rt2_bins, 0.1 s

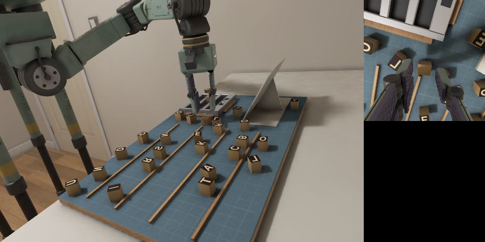R 692 67 75, 0 0 -100, 100 10 0, 30. Base. Camera 893 -506 295, -40 83 -39, 92 36 -16

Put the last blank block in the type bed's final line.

0 128 128 126 128 128 128 191 128 128 128
